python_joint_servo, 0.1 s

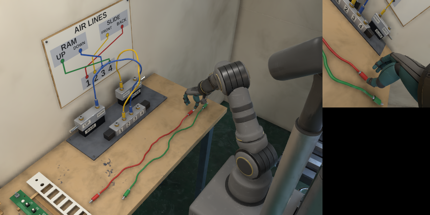R joints 14 30 -30 111 -101 -34 78, 459 -244 905, 0 -4 -100, 100 -2 1, 28, tips 13 19 104, 18 60 105, 3 59 105. Torso joints 557. Base. Camera -116 695 1900, 46 -57 -68, -78 -62 0
arm.servo_j([0.241, 0.523, -0.530, 1.931, -1.759, -0.597, 1.353])
arm.gripper.move(0.028)
arm.move_thumb(0.013, 0.019, 0.104)
arm.move_index(0.018, 0.060, 0.105)
arm.move_middle(0.003, 0.059, 0.105)
torso.move(0.557)
base.move(0.000, 0.000, 0.000)

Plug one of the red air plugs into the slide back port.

arm.servo_j([0.236, 0.523, -0.533, 1.931, -1.766, -0.594, 1.361])
